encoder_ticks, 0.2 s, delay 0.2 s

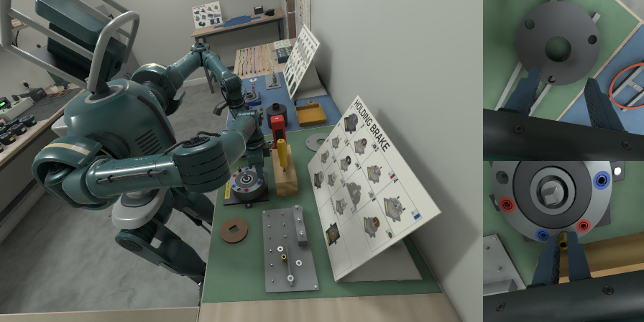R joints 98 5 -109 95 -84 71 -98, 390 48 73, 1 0 -100, -11 99 0, 11. L joints 101 80 -113 138 -98 80 -95, 296 290 88, 0 0 -100, -44 90 0, 53. Torso joints 419. Base. Camera 526 -527 637, -24 73 -64, 97 14 -20
3158,2100,806,3128,1091,2856,931,11,3197,2954,762,3614,937,2963,963,53,419,0,0,2048

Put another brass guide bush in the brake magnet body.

3153,2100,802,3126,1086,2852,930,0,3197,2954,762,3614,937,2963,963,53,419,0,0,2048
